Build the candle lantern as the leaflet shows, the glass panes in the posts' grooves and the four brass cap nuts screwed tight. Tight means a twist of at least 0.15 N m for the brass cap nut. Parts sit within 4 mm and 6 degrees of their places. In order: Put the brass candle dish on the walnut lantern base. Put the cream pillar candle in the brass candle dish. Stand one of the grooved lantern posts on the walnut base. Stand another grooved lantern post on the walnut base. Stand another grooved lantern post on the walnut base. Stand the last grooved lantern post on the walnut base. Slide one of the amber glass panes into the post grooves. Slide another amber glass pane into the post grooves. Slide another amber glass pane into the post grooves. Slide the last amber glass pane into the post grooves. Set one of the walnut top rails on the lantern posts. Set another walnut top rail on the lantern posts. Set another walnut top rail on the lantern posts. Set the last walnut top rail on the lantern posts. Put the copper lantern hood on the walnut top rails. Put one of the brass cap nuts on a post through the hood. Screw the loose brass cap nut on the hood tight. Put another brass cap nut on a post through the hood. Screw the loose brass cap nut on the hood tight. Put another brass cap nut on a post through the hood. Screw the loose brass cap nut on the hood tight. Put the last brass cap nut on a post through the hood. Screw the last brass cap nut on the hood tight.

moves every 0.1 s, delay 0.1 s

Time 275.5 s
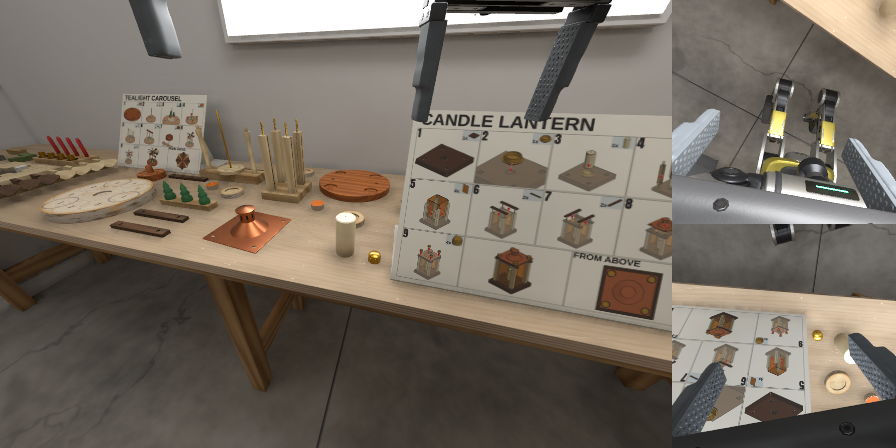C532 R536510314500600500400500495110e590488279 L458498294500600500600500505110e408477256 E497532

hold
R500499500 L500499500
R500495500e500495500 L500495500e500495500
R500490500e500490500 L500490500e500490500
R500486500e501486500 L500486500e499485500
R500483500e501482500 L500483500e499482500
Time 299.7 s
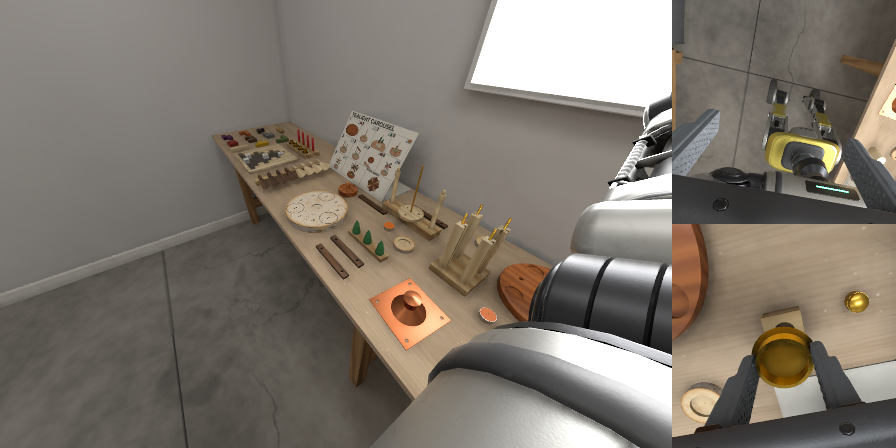C540 R640611277500600500557500418047e594512314 L430495263500600500582500557110e408475204 E465540

R495450520
R492455528
R489464537
R488474545
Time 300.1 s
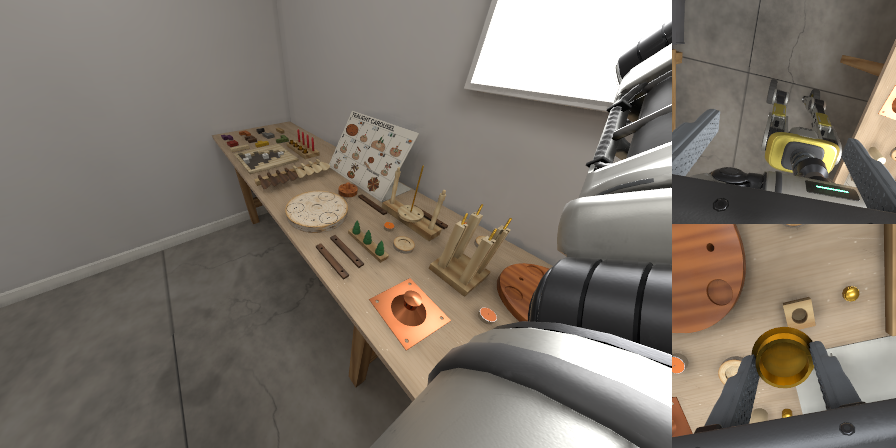C540 R638591287500600499557499418047e580501320 L430495263500600500582500557110e408475204 E465540

R488484547
R488492545
R491497533
R496499515
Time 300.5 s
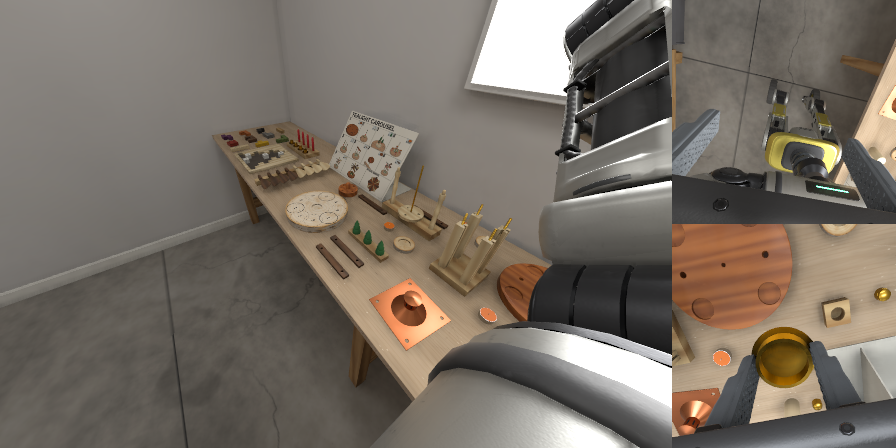C540 R632585306500600499557499418047e569498324 L430495263500600500582500557110e408475203 E465540

hold
hold
hold
B499500500
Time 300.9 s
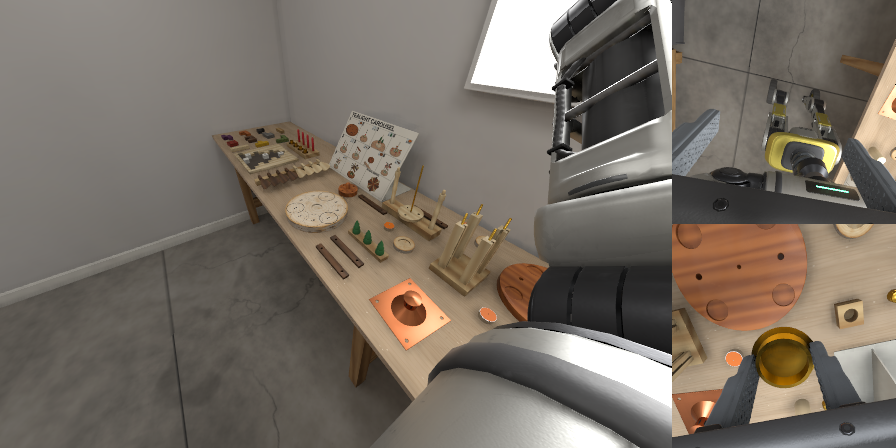C540 R632585308500600500557500418047e569498324 L430495263500600500582500557110e408475204 E465540

B496500500
B490500500
B484500500
B478500500
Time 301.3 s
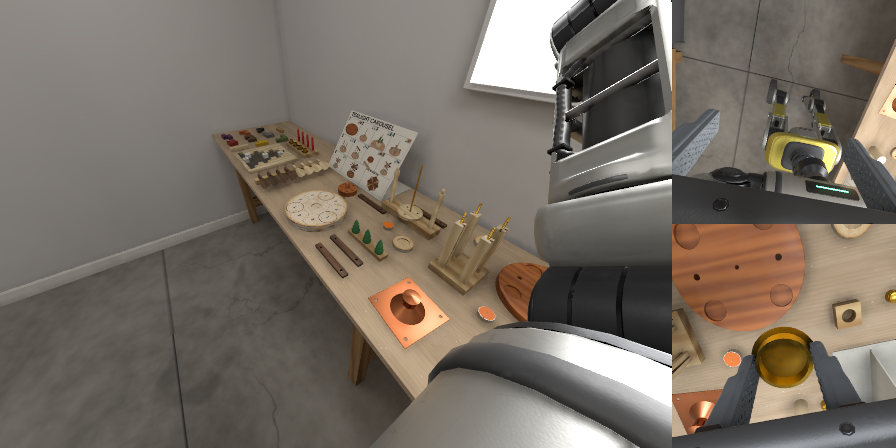C540 R632585308500600499557499418047e570498323 L430496263500600500582500557110e409475202 E465540

B473500500
B469500500
B464500500
B459500500
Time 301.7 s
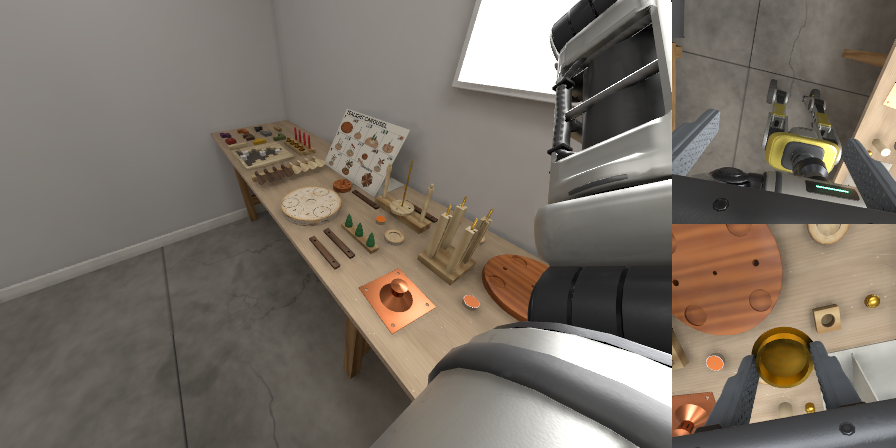C540 R632585308500600499557499418047e570498323 L430496263500600500582500557110e409475202 E465540

B455500499
B451500499
B446500500
B443500500
